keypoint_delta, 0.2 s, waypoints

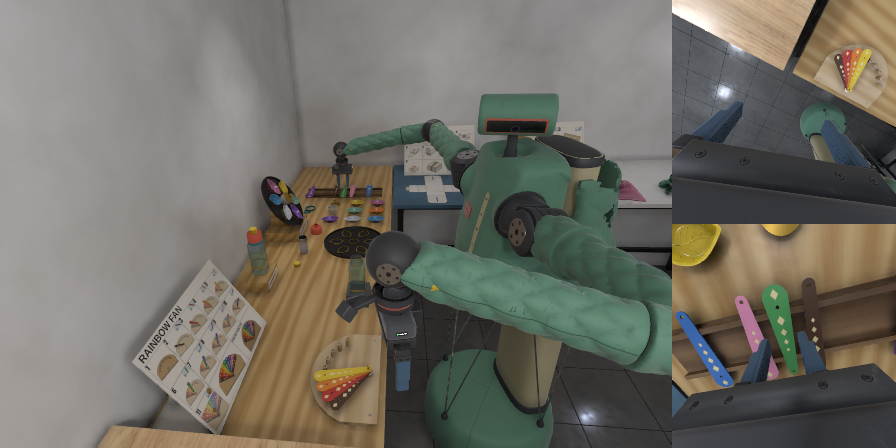R -19 873 2086, 0 100 0, -99 0 14, 38. L 66 551 509, 0 100 0, -9 0 100, 110. Base. Camera 934, -3 47 88, 100 7 0

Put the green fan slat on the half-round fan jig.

R499510500 L500500500500500500500500500 B500500500
